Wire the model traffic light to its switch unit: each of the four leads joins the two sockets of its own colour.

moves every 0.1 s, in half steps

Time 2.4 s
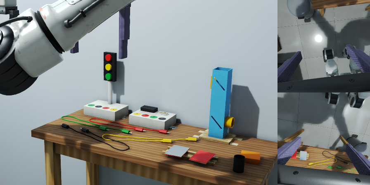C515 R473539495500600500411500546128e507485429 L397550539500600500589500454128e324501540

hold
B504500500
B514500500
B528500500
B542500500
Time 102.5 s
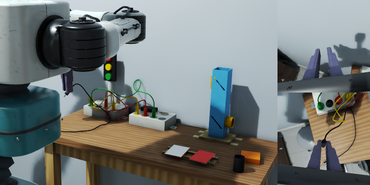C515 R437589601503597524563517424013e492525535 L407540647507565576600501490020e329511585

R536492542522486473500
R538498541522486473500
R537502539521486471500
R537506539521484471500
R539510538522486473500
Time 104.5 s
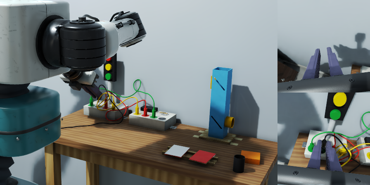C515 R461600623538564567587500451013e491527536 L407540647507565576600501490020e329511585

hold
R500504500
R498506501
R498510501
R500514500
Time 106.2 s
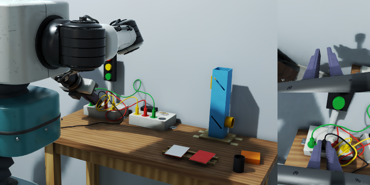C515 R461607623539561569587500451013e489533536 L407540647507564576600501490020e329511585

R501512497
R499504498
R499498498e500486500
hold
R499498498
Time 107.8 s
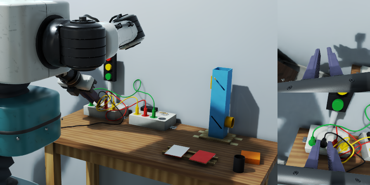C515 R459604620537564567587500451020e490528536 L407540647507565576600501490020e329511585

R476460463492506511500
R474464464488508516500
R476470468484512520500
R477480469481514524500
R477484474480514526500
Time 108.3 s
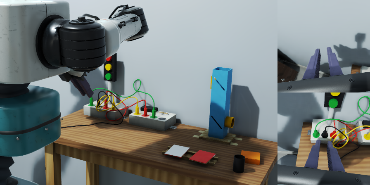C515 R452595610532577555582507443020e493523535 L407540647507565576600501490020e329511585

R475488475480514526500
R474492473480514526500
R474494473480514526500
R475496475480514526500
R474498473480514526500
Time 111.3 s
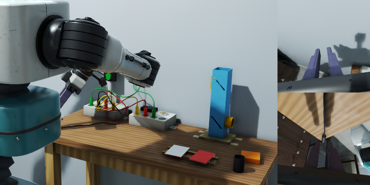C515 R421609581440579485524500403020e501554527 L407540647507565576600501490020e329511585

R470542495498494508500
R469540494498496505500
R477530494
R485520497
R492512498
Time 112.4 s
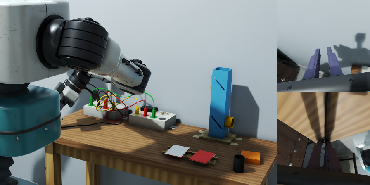C515 R415618580438576483527500404013e495560527 L407540647507565576600501490020e329511585

hold
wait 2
R502492499
R504484500501500497500
R512470501505500493500
R522458499507498487500
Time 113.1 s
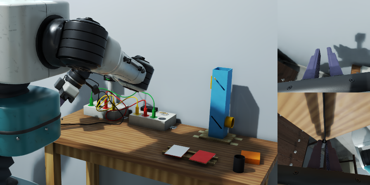C515 R416613580441579485527501404013e497557527 L407540647507565576600501490020e329511585

R538446500509496479500
R550442500511494474500
R562446501514492470500
R570452499515492469500
R579460499514494467500
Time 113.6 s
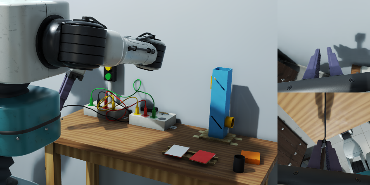C515 R432599580464593493533506406013e505543528 L407540647507565576600501490020e329511585

R581466500513494468500
R582472501513492468500
R585476502514492467500
R587478501515494469500
R586482504515494469500
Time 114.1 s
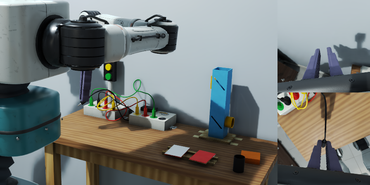C515 R455592580493600505540508409013e513530525 L407540647507565576600501490020e329511585

R588486503514494467500
R586488504514494467500
R588492503514494467500
R589494505514494467500
R588496508515494469500
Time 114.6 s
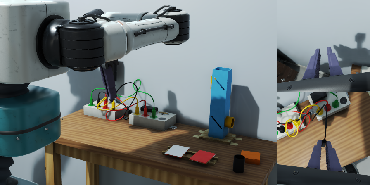C515 R479589582522595520548507413013e520523519 L407540647507565576600501490020e329511585

R588500508515494469500
R588504508514494467500
R589506509516492466500
R585512511517492468500
R584518514515494469500
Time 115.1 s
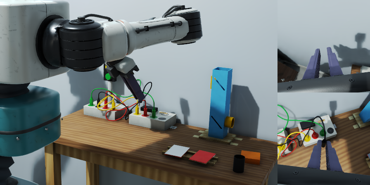C515 R503591584547581536556505417013e527522512 L407540647507565576600501490020e329511585

R579526517514496470500e509508491
R571530519514494472500
R558530519513494477500
R543530518508496482500
R525522514
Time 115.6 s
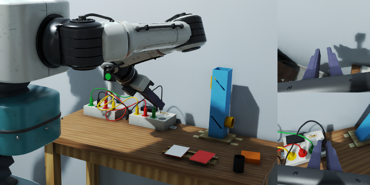C515 R519599589561565545560500420013e529526511 L407540647507565576600501490020e329511585

R512514510503500496500
hold
R502504499 L500500500
R500500500
R500500500
hold
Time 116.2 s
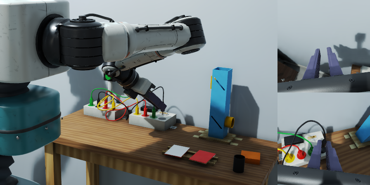C515 R520600590561564546559501420013e529527511 L407540647507565576600501490020e329511585

R500502500
R500506500
R500512500499500498500
R498514501
R498516501
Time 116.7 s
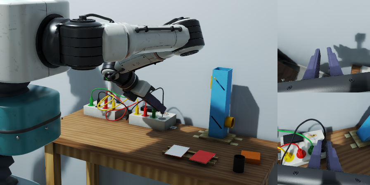C515 R520603590562564546559500420013e528529512 L407540647507565576600501490020e329511585

R500518500
R499520498
R499520498
R498524496
R500528496
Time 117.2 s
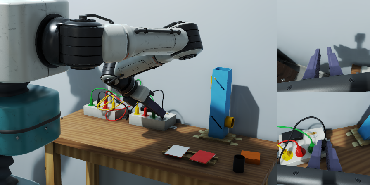C515 R520606590563563546559500419013e527531512 L407540647507564576600501490020e329511585

R499530494
R499532494
hold
hold
R500518496
R498510496
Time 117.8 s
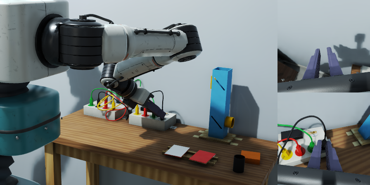C515 R520607590563562547559500420013e527533512 L406540647507564576600501490020e329511585

R499504498e499488503
R499498498e499486503
R499496498e500496500
hold
hold
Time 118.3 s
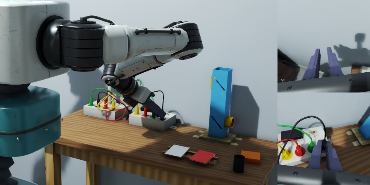C515 R520607590562564546560500420013e527531512 L407540647507565576600501490020e329511585

hold
R500500500
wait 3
R500500500500500500510
R500500500500500500507
hold
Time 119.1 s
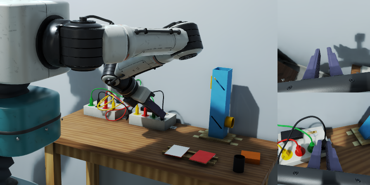C515 R520607590562564546560500420013e527531512 L407540647507565576600501490020e329511585

hold
hold
hold
hold
R496494497
R492488493
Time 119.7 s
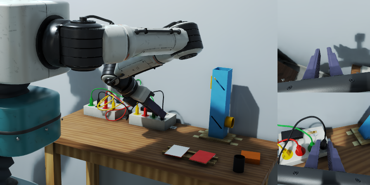C515 R520606590562564546560500420020e527531512 L407540647507565576600501490020e329511585

R481476485
R470466478
R460448472
R454434465
R454420465e496456502
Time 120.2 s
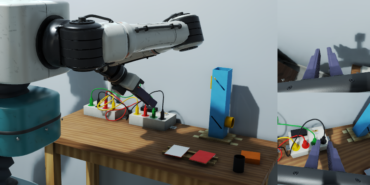C515 R510593582561564546560500420020e528526512 L407540647507565576600501490020e329511585

R459412470e491450505
R468414478e494452501
R478422484
R488442490
R493460495e497466495
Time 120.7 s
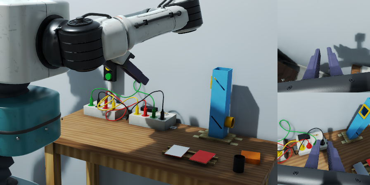C515 R503573578562564546560500420020e526514512 L407540647507565576600501490020e329511585

R496480497e495474498
hold
hold
hold
hold
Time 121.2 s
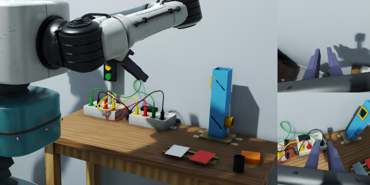C515 R503571577562564546560500420020e526511512 L407540647507565576600501490020e329511585

hold
hold
hold
hold
hold
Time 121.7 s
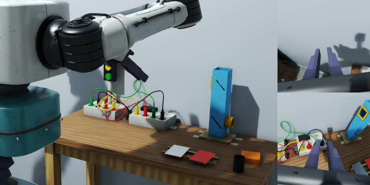C515 R503572577562564546560500420020e526511512 L407540647507565576600501490020e329511585

done
